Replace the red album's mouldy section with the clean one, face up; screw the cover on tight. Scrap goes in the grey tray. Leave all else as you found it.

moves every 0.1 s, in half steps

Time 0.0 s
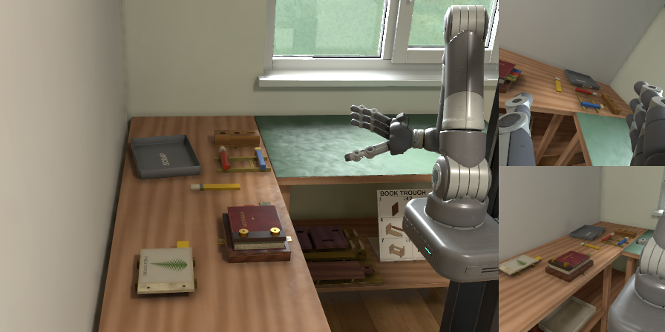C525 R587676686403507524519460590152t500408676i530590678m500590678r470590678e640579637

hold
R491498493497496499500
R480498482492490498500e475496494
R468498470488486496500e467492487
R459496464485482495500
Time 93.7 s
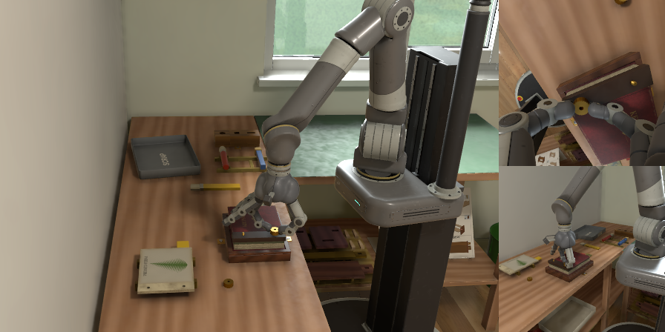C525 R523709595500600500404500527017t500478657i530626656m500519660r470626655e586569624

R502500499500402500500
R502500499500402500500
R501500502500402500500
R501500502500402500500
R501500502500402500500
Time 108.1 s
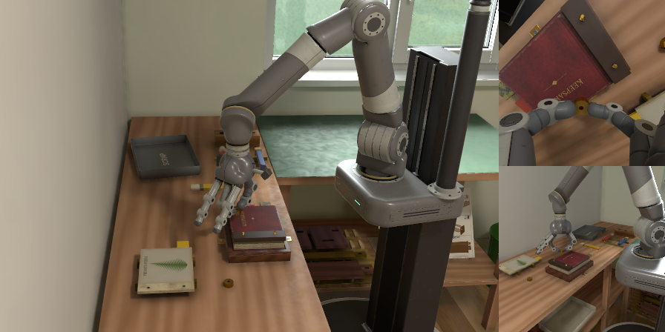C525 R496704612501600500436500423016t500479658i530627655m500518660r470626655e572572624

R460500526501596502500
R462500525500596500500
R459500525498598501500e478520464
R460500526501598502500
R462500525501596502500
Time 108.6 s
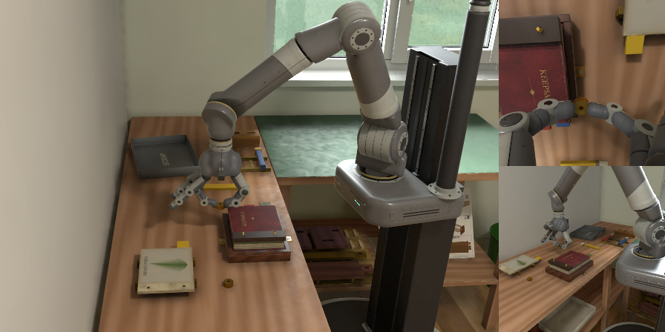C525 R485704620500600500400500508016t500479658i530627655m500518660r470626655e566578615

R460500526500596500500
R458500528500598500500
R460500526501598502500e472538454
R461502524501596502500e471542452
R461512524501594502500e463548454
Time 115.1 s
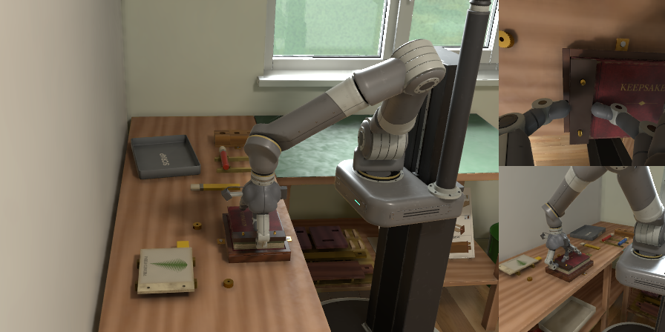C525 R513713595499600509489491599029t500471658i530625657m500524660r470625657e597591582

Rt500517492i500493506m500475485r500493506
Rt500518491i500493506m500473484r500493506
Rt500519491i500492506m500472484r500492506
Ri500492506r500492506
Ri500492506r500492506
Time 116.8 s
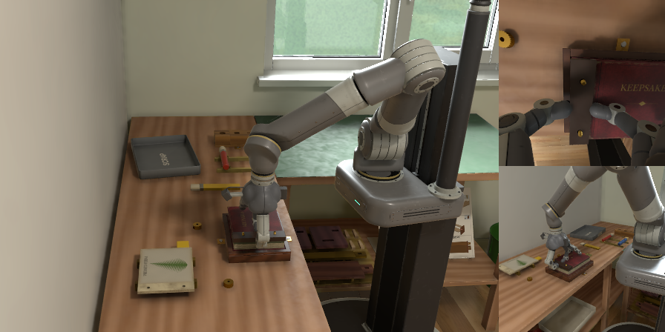C525 R513713595499600508489492599025t500473657i530627655m500522659r470626655e597591583

R500490500
R500480500
R500476500
R500476500
R500476500
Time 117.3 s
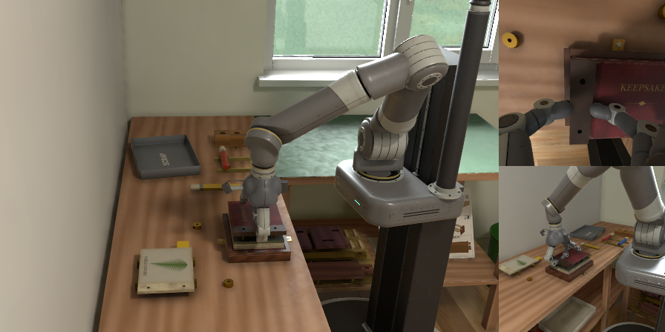C525 R513708595499600508489492599025t500473657i530627655m500522659r470626655e599589585

R498478501
R500488500
hold
hold
R504498479
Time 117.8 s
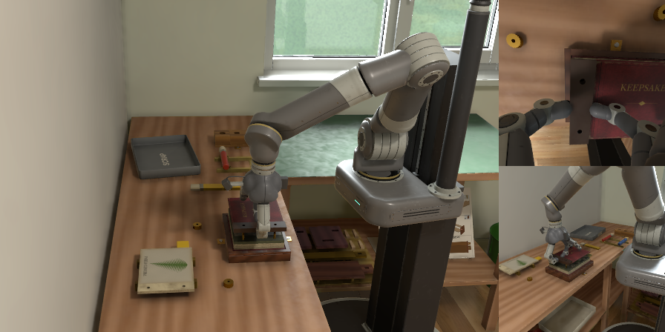C525 R513706594499600508489492599025t500473657i530627655m500522659r470626655e600588586

R508498455502500499500
R513500432
R515498416503500501500
R517498408
R517498404502500499500
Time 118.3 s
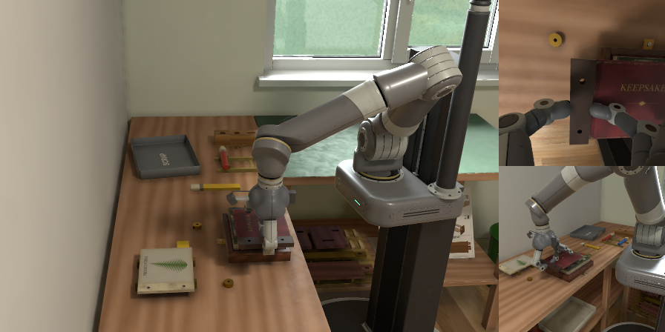C525 R517706573499599510489490599025t500473657i530627655m500522659r470626655e606594580

R517498404502500499500
R518498405
R519498404
R516500406502500499500
R515508409
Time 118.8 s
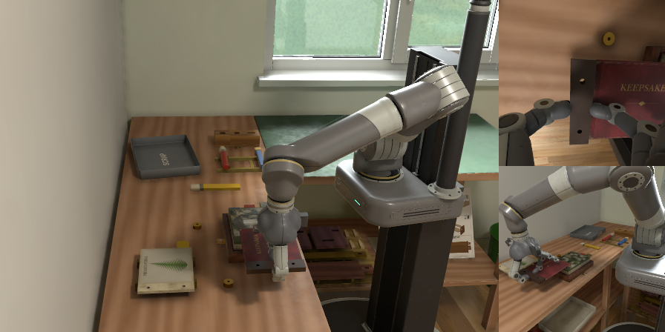C525 R522706546500599513489487599025t500473657i530627655m500522659r470626655e609603573

R514520419
R511546449e501544471
R502570480
R498578497
R499568503
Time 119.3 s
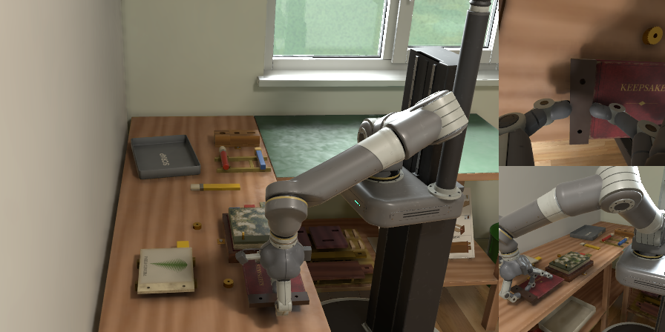C525 R524722536500599513489487599025t500473657i530627655m500522659r470626655e608615565

R502548503
R501528502
R498512501
hold
hold
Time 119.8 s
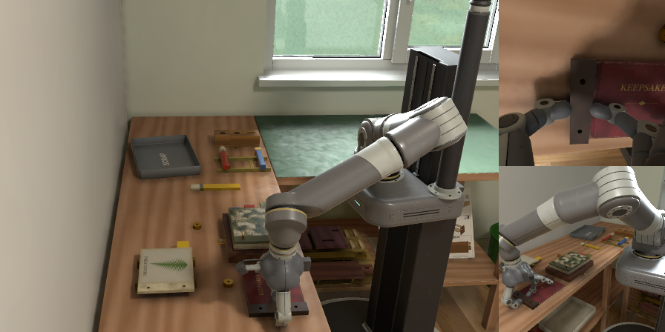C525 R524727536500599512489488599025t500473657i530627655m500522659r470626655e607618563

R500502500t500514493m500478489
Rt500505498m500492497
Rt500499500m500500501
Rt500498500m500501499
Rt500496500m500502499
Rt500495500m500503499
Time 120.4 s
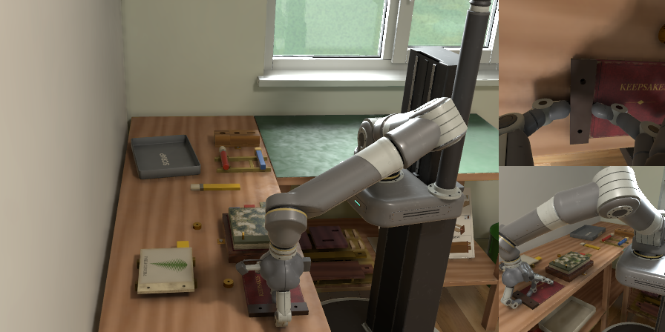C525 R524727536500599512489488599030t500471657i530627655m500525659r470626655e607618563

Rt500492502i500499501m500508500r500499501
Rt500492502
Rt500492502i500498502m500505501r500499502
Rt500493502
R502500499
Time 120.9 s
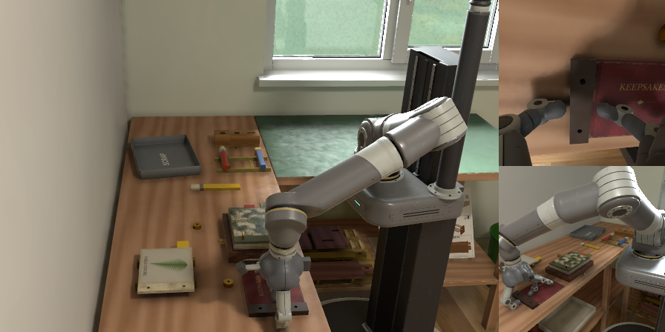C525 R524727537500599512489488599043t500465657i530625657m500532660r470626656e607618563

R502484499t500495502
R500462500
R500434500t500502500
R499416503500498500500t500504499
R497412514499492498500t500505499
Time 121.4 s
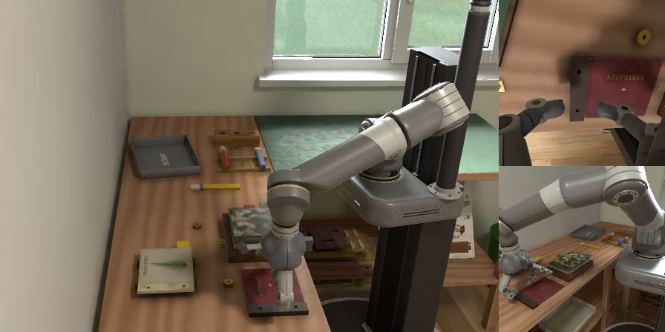C525 R524712537499599512487488598045t500464658i530625657m500532660r470625657e609611567

R495420531501482497500e501446537
R489450563500464496500e494440544
R486482590496448493500e482432555
R480496603496442493500
R481498605497440495500
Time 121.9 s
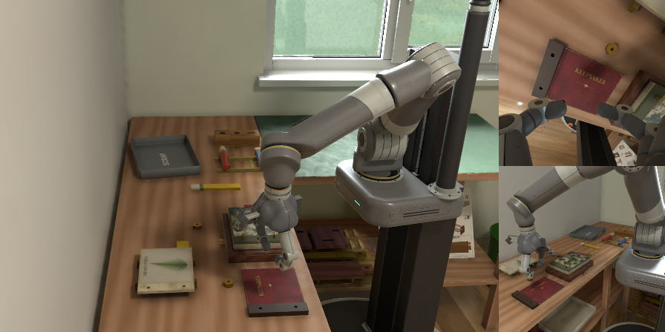C525 R520702558500600508447493584042t500466658i530625657m500532660r470625657e605593581

R485500603497440495500
R485500603497440495500
R483500604498440497500
R483498604496440498500
R483498604496440498500
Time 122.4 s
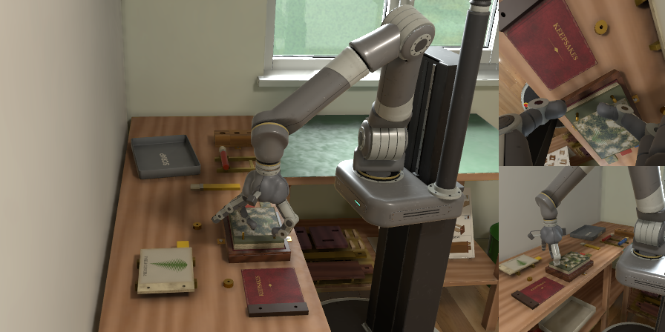C525 R515702587500600503408498540042t500466658i530625657m500532660r470625657e594577604

R482500602496440498500
R483500599497442499500e472476566
R484500594497446499500
R489498574497458499500
R490500550500472500500
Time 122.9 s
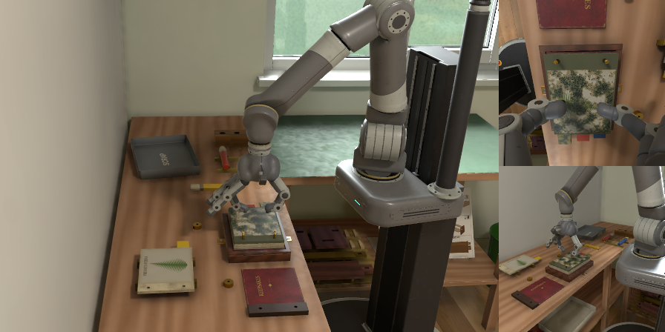C525 R511702611500600499400500492042t500466658i530625657m500532660r470625657e586570623

R497500525503486501500
hold
R500500500500500500500
hold
hold
hold
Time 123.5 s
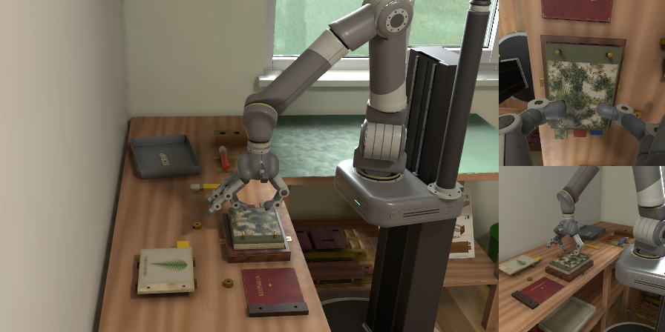C525 R511702613500600500401500488042t500466658i530625657m500532660r470625657e586569624

Rt500493507i500495504m500507506r500495504
Rt500478517i500485512m500525517r500484512
Rt500457520i500474518m500545519r500473518
Rt500451512i500471517m500549511r500472517
Rt500466504r500480511
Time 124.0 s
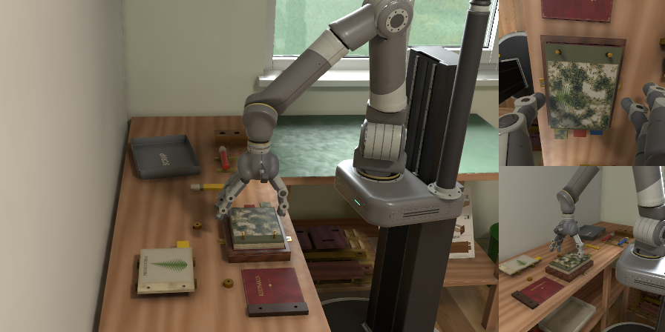C525 R511702613500600500401500489138t500421679i530597675m500582680r470598675e586569624

Rt500480498m500515498r500489505
Rt500491497
Rt500495498
R500502500t500501499i500495501m500496500r500496500
R500516500t500504499i500494500r500495499
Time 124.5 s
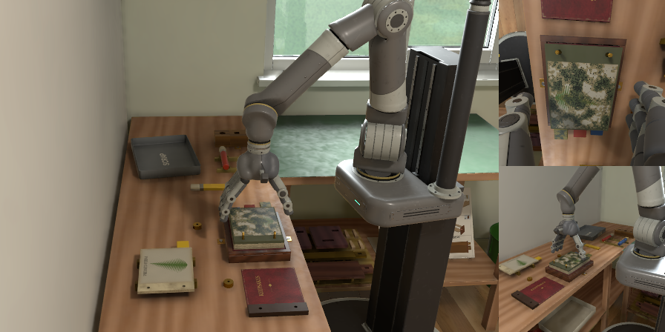C525 R511703613500600500401500489152t500410676i530588678m500588679r470588678e586569624

R500532500r500496500
R500540500t500501500i500501500m500502500r500501500
R500542500t500507502i500497501m500497500r500496501
R500534500t500501500i500498500m500498499r500498500
R500524500t500506502i500496501m500498501r500497501
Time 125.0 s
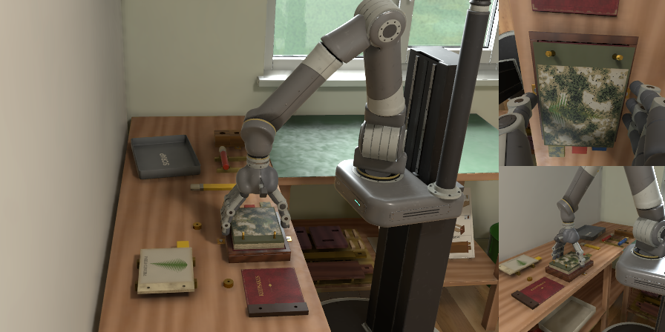C525 R511713613500600500401500489145t500416677i530583679m500584679r470583679e580573616

Rt500515503i500492502m500494502r500493502
R500502500t500502500i500499500m500498500r500499500
Rt500507502i500496501m500494501r500495501
Rt500491497i500505498m500503498r500504498
Rt500491497
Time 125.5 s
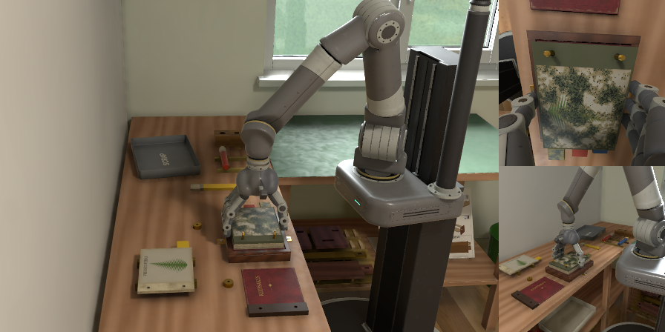C525 R511714613500600500401500489139t500419678i530581679m500581679r470581679e579573615

Rt500490496
Rt500506498i500493499m500494499r500493499
Rt500514500i500488500m500489500r500488500
Ri500488500m500489500r500488500
Rt500500501i500502500m500502500r500501500
Rt500502502i500501501m500502501r500500501
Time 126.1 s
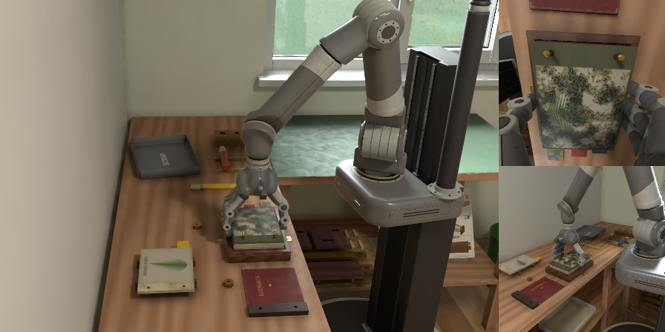C525 R511714613500600500401500489131t500421675i530575678m500575678r470575678e579573615

Rt500504502m500501501
Rt500506501i500497501m500497501r500497501
Rm500497500
hold
R500500500r500497501
Rt500505501
R500498500i500497500
R497494499r500496500
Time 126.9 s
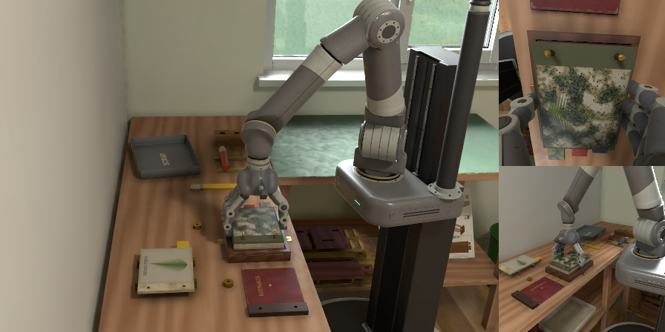C525 R511714613500600500401500489131t500422676i530576678m500576678r470576679e579573615

R497490499
R497484499
R500482500
R500482500
R498482501
